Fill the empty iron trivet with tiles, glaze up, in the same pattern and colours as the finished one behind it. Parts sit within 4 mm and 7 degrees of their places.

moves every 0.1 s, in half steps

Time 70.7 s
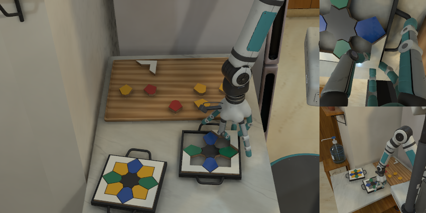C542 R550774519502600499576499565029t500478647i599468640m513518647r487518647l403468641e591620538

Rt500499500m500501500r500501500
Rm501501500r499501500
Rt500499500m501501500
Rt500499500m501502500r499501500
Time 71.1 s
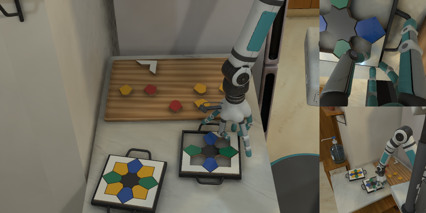C542 R550774519502600499576499565031t500477647i598468641m514519647r486519647l403468641e591620539

R502500501t500495500i507498495m503504500r497504500l492498495
Ri505498496l489496492
Ri510496492m502503500l490497492
Ri506498495
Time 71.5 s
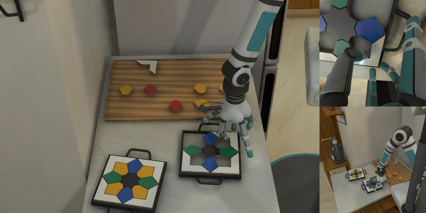C542 R550774519502600499576499565040t500472647i603467637m517522647r484522647l394466635e591620538

Ri507497494l496499496
Ri506498494l496499496
R502494501l495498496
R502490501
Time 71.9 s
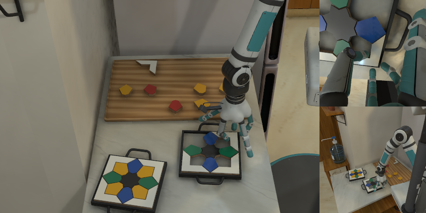C542 R550774519502600499576499565041t500472647i610464632m517523647r483523647l395466636e591620539

R498482507i502499498
R494476514i502499498l496499497
R482472532t500501500m499499500r501499500l496499496
R466474557i504499496
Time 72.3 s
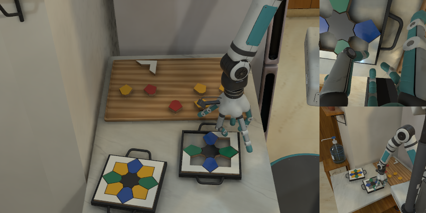C542 R548770522502600499576499565041t500472647i609464633m517523647r483523647l390464632e593618542

R447478584l497499497
R433486602502500499500
R426494614i502499498
R425498619
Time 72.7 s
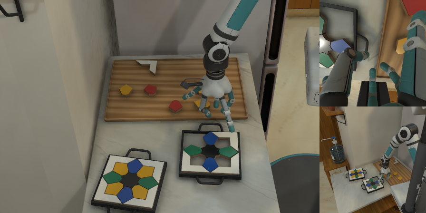C542 R534767542502600499576499565039t500473647i609465633m516522647r484522647l387464629e589619552

R425498619502498499500
R425498619i504499496
R425498619
R425498619504500501500
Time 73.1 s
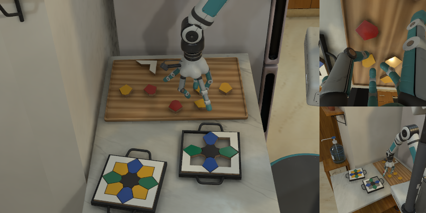C542 R518767568503600499576498565039t500473647i609464633m516522647r484522647l387463629e581625563

R425500617
R425500617
R425500619
R425500619502500501500
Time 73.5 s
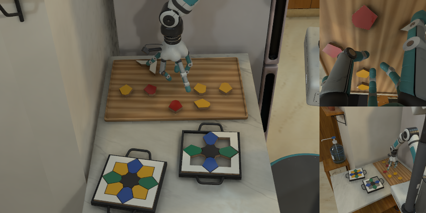C542 R502767593503600501576497565039t500473647i609465633m516522647r484522647l387463629e572634575

R427504616
R429510611
R438516596502500501500
R451518576
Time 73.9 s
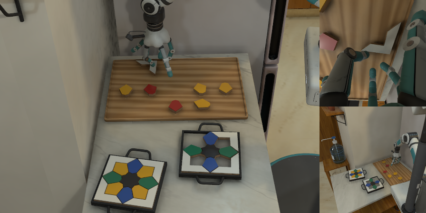C542 R487769616503600502576496565039t500473647i609465633m516522647r484522647l387463629e564650586

R468516548
R486512525
R496506507
hold
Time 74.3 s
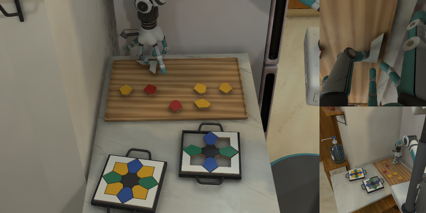C542 R482772623503600502576496565039t500473647i609465633m516522647r484522647l387463629e562657589

hold
hold
hold
R502504501
R502510501
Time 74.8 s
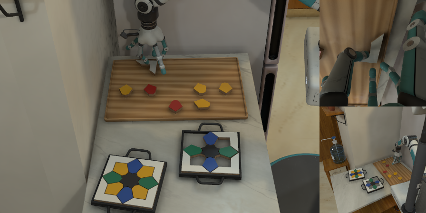C542 R482773623503600502576496565039t500473647i609465633m516522647r484522647l387463629e562657589

R502516499
R502516499
R502512499
R500506500
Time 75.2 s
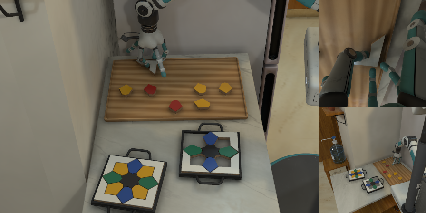C542 R482776623503600502576496565039t500473647i609465633m516522647r484522647l387463629e561659590

hold
R497498497
R495498495
R493498491
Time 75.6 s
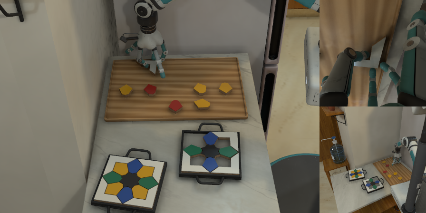C542 R481776623503600502576496565039t500473647i609465633m516522647r484522647l387463629e560660589

R495498491
R496500493
R502504501
R506508507t500502500m499498500r501499500
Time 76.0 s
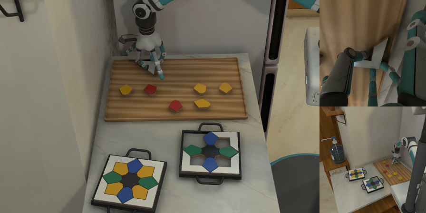C542 R480777621503600502576496565039t500473647i609465633m516522647r484522647l387463629e560661589

Rt500506500m497496500
R504500501m497496500
Rt500506500m496495500
Rt500502499m499499499r501498499
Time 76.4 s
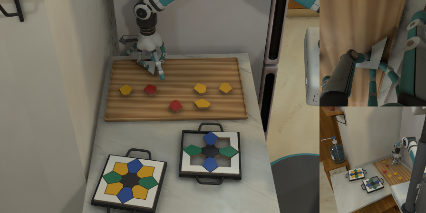C542 R481778622503600502576496565032t500478647i609465633m514519647r485521647l387463629e560661589

Rt500504498i502499498m498497498r503495498l503501503
Rt500504497i499500501m498496497l506502505
Rt500505497i497501502r503495498
Rt500503498i497501502m498497499r502498499l506502505
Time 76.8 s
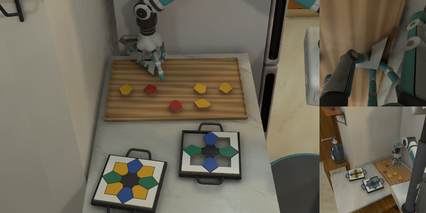C542 R481778622503600502576496565029t500479646i607465634m513518646r486519646l392465633e560661589

Rl506502505
Ri496501503l506502504
R502496501t500504499i496502503
R502488501
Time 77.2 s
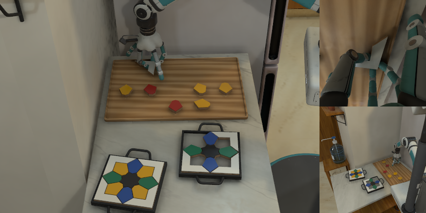C542 R481778622503600502576496565029t500479646i603466637m513518647r486519646l399467638e560661589

R502480499500498500500
R504468493500494500500
R507460481500490500500
R515454456500478500500t500504498i499500501m498497498r502497499l500500501
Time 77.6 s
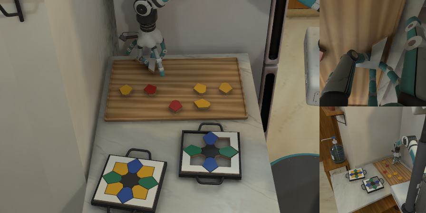C542 R481772620503600503573496568029t500479647i601467638m513518647r486519646l399467638e561656588

R526460430500462500500t500505498i498500501m498496498l501500501
R536472400498452501500i497501502l503501502
R542484382498448501500i497501502r503497498l504501502
R545492373498446499500i497501502l504501502
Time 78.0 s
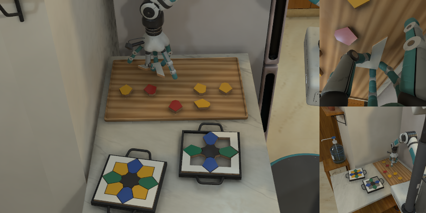C542 R488766601501600503547497588029t500479647i599468640m514518646r486519647l402468640e566643578

R545496371499446498500t500505497i497501502
R545498371500446500500
R547498371498446501500
R547498372498446501500
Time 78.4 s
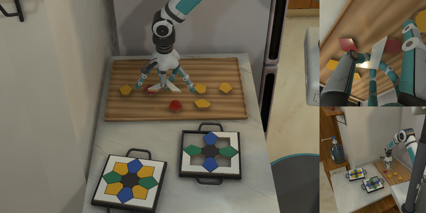C542 R497766573500600503509497600029t500479646i596469642m514518646r486519646l404469641e571634565

R547498372498446501500
R545498373500446500500
R545500373500448500500
R544508375499448498500
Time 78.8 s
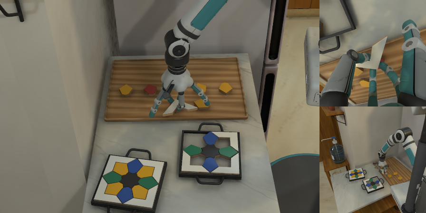C542 R506766545498600504469496595029t500479646i596469642m514518646r486519646l404469641e576629552

R542514384498448499500
R536518407498454501500
R527516432500462500500
R516512460500476500500
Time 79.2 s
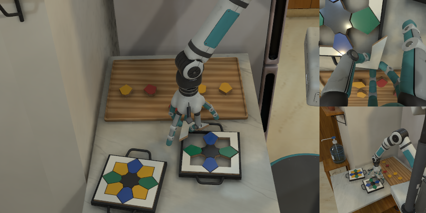C542 R514770525497600504439496579029t500479646i596469642m514518646r486519646l404469641e578629541

R507508481498490501500
R503504497498498501500
hold
hold
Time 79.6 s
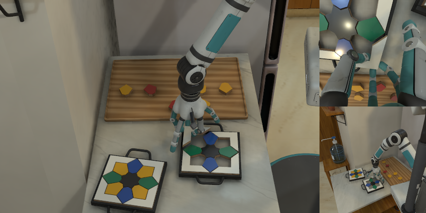C542 R514772522497600503435496576029t500479646i596469642m514518646r486519646l404469641e578630540

hold
R501498502498498499500
R499502502497496497500
R499506502498496499500
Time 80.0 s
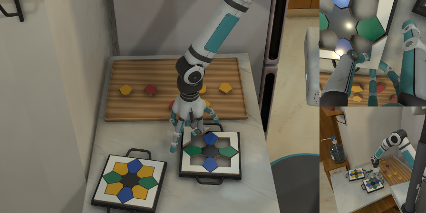C542 R514772522499600502434498575029t500479646i596469642m514518646r486519646l404469641e577630540

R501508502i499500500r501497499l501500501
R502504499
R504502499
R506500498
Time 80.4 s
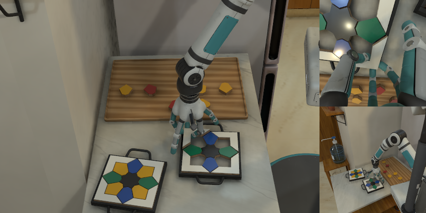C542 R514774522498600501434498575029t500479646i595469642m514518646r486519646l404469642e576631540

hold
R502498499
R501498502
hold
hold
R502498501
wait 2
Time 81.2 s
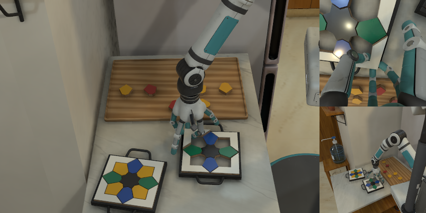C542 R514774522498600501434498575029t500479646i595469642m514518646r486519646l405469642e576632540

hold
R501500502t500504499m498497499
Rt500501500m499499500r501499500
R502498501t500499500m500501500r500501500
hold
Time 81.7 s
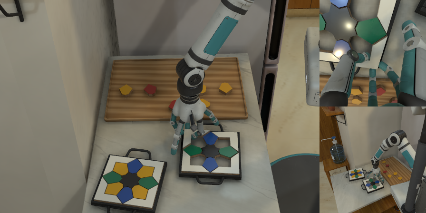C542 R514774522498600501434498575031t500478647i595469642m514518647r485520647l405469642e576632540

Rt500499499m501501499r499501499
Rm501501500r499501500
Rt500494500i508497495m503504500r497504500l492497495
Ri513496491l488496491
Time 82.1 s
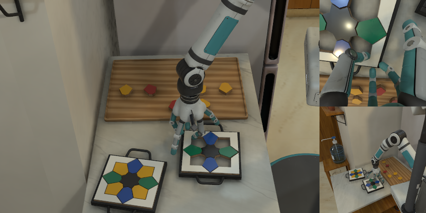C542 R514774522498600501434498575036t500475646i599468640m515520646r484522646l401467640e576632540

Ri514496490r499502500l487496491
Ri510497492m501502500l490497492
Ri506498495l493498494
R502492501i504499497
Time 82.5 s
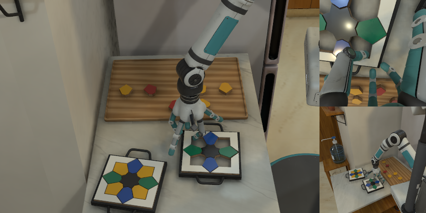C542 R514774522498600501434498575041t500472646i611464631m517523646r483523646l391464632e576632540

R501486502l496499496
R496478507500498500500l496499496
R486472516500494500500t500498500m501502500r499502500
R468470536500488500500t500494500m503505500r497504500
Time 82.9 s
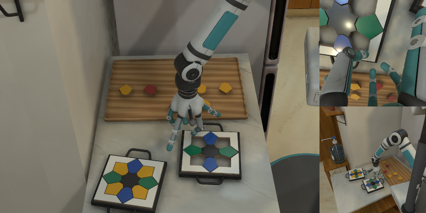C542 R512770524498600501431498573042t500471646i613464629m517524646r483524646l390464632e577630541

R454474557499482498500t500494500r496505500
R436482574499478498500
R424490586500476500500
R420496591500474500500m501501500
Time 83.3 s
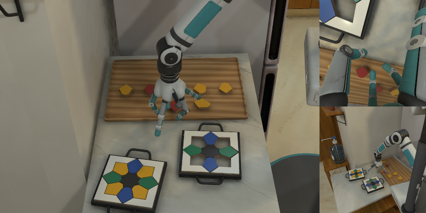C542 R497767540499600501420499560053t500466646i613464630m520528646r480528646l390464632e573633549

R420498591500474500500
R418498592500474500500
R418498592500474500500
R418500594500476500500
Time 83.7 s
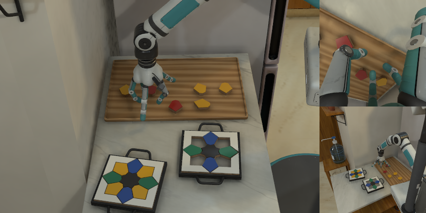C542 R479767559500600500410500544053t500466646i613464630m520528647r480528646l390464632e564643558

R420502591501476502500
R421508589501474502500
R426512583500476500500
R440516569500480500500
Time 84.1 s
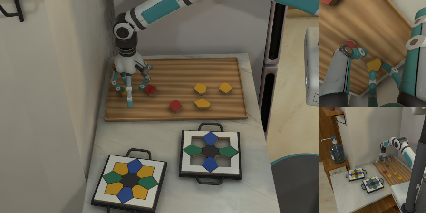C542 R463769578501600500404501527053t500466646i613464630m520528647r480528646l390464632e555660567

R456516552501482502500
R475512530
R489508513501494502500
hold
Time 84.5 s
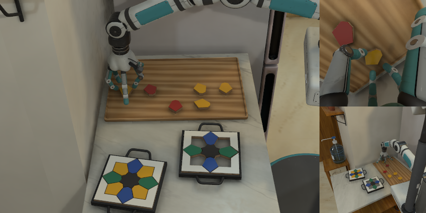C542 R458772583501600500402501520053t500466646i613464630m520528647r479528646l390464632e552671571

hold
hold
R502504501
R502512501
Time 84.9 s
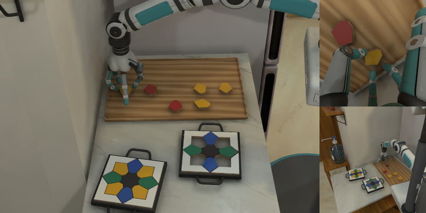C542 R458773583500600500402500520053t500466646i613464630m520528647r480528646l390464632e552672571

R502520501
R502522501
R502516501
R502510501t500501500m499499500r501499500l497499497
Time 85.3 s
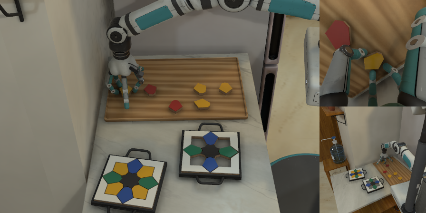C542 R458777583500600500402500520053t500466646i613464630m520528647r480528646l390464632e551674571

Rt500505500m497496500r503496500
Rm495493500r505494500
Rt500505500m497496500r503496500
Rt500505500m497496500r503496500
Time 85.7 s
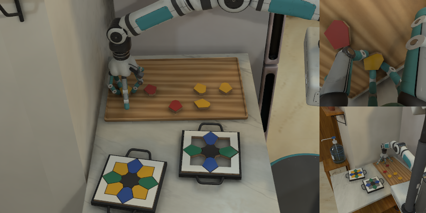C542 R458778583500600500402500520042t500471647i613464630m517523647r483523646l390464632e551675571

Rt500505500m498497500r503496500
Rt500501499m499498499r501498499
Rt500504498i497500502m497496498r502496498l500500499
R502496501i495501505l502501502
R502488501t500506498i494502505m496496498r503496498l504501503
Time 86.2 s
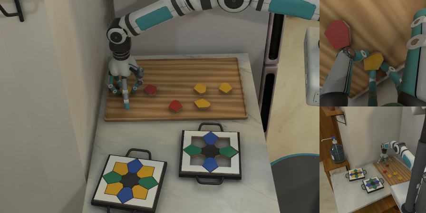C542 R458778583500600500402500520040t500472647i610464632m516522647r484522646l392465634e551675571

R504480499500498500500i494502505l503501502
R507468494500494500500i494502505l503501502
R513460486500486500500i494502505l505502503
R526454468500470500500i495502504l506502504
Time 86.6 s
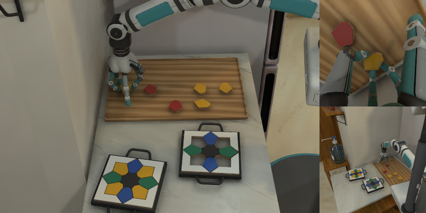C542 R459772582500600500401500515039t500472647i604466637m516522647r484522646l397466637e552669570

R541460445500452500500i498501501l506502504
R556472424500438500500i501500499l506502504
R566484409500432500500i501500499
R572492401500430500500i497501501
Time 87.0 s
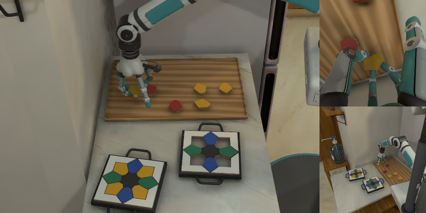C542 R469766566500600500404500473039t500472647i602467638m516522647r484522646l403469641e558653563

R574496400500430500500
R574498400499430498500i496501502
R572496401499430498500i497501502
R571496399499430498500
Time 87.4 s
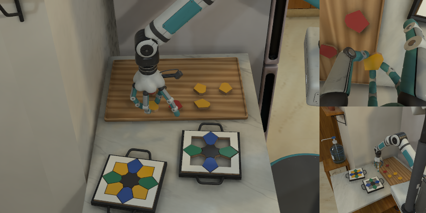C542 R484766545500600501430500429039t500472647i597469641m516522647r484522646l404469642e566641552

R571498399498430499500
R573498398498430499500
R574498400500432500500
R574498400500432500500
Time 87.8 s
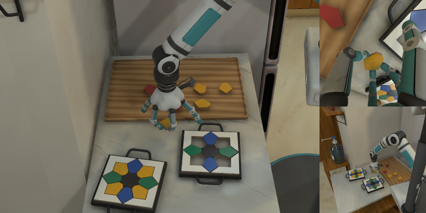C542 R500766523500600500475500403039t500472647i596469642m516522647r484522646l404469642e573634542

R572500401500430500500
R569506404499430498500
R566512409498432499500
R554518427498440499500m498495499r504497499
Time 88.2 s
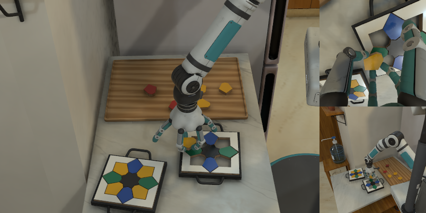C542 R514768502500600500526500403039t500472647i596469642m516522647r484522646l404469642e579632532

R541516445498452501500
R524514468500470500500
R513508488500486500500
R504504499m496496497r502496498
